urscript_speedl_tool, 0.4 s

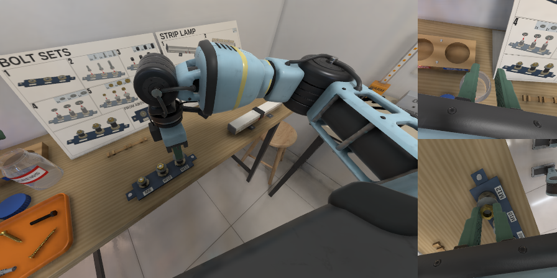R -90 321 240, 0 100 0, 40 0 -92, 18. L -457 209 190, -37 66 65, 87 0 50, 25. Base. Head -20 48. Camera 1183, 0 74 67, 100 0 0

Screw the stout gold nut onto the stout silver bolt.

speedl(in_tool([0.001, -0.002, 0.002, 0.01, 0.01, 0.01]), a=5) # right
rq_move(177) # right
speedl(in_tool([0.000, 0.000, 0.000, 0.00, 0.00, 0.00]), a=5) # left
rq_move(197) # left
set_base([0.000, 0.000, 0.000])
set_head([0.00, 0.00])
